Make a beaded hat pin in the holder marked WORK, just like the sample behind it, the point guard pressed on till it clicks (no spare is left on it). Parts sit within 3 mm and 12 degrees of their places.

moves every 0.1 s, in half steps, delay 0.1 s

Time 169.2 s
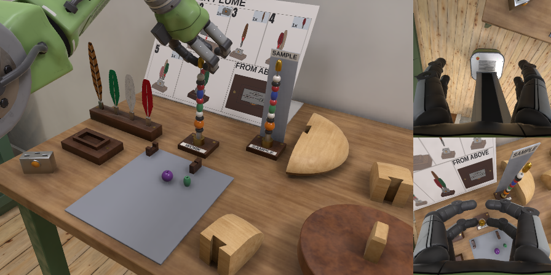C532 R504554405548578541565500424017t518483632i518515630m482516631r482484631e451525308 L391570352500600500596500471126t518574647i518426647m482426647r482574647e346533295

Rm500501500
hold
hold
Rm500499500
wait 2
R486496488
R471494474t500498500i500503500m500503500r500497500
R458484462t500492501i500509500m500508500r500492500
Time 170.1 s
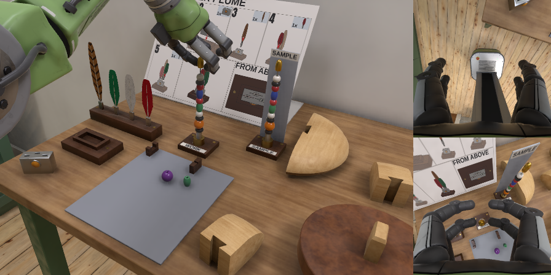C532 R503554404548578541565501424021t518481631i518518631m482518631r482481631e450525307 L391570352500600500596500471126t518574647i518426647m482426647r482574647e346533295

R449472457t500487501i500514500m500514500r500487500
R448468454t500485506i500517508m500517508r500483508
R449470457498500499500t500485512i500515513m500515513r500485513
R457476463t500489512
R464480470i500507507m500507507r500493507
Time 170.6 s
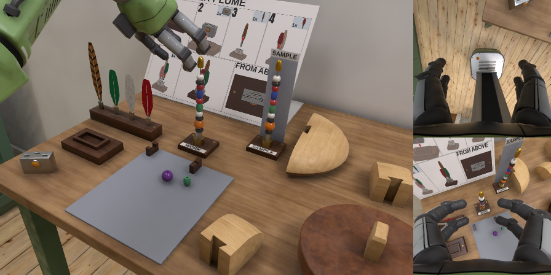C532 R490547393548577542565500424056t518465637i518536638m482536638r482464638e444529298 L391570351500600500596500471126t518574647i518426647m482426647r482574647e346533295

R475486479t500498503i500503503
R485490487t500498502r500498502
R492494493t500499500
R496496495t500499500
hold
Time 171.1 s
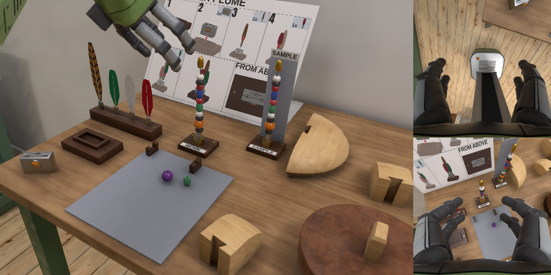C532 R484544389548577541565500424069t518458646i518543645m482543645r482457645e441529294 L391570352500600500596500471126t518574647i518426647m482426647r482574647e346533295

Rt500499500
hold
hold
hold
hold
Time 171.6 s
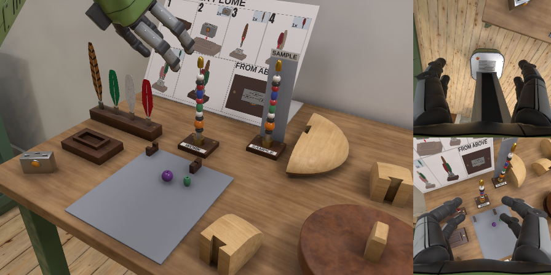C532 R484544388548578541565500424070t518457645i518543645m482543645r482457646e441529294 L391570352500600500596500471126t518574647i518426647m482426647r482574647e346533295

hold
hold
hold
hold
hold
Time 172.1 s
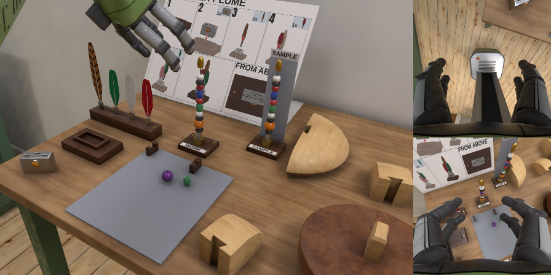C532 R484544388548578541565500424070t518457645i518543645m482543645r482457646e441529294 L391570352500600500596500471126t518574647i518426647m482426647r482574647e346533295

done
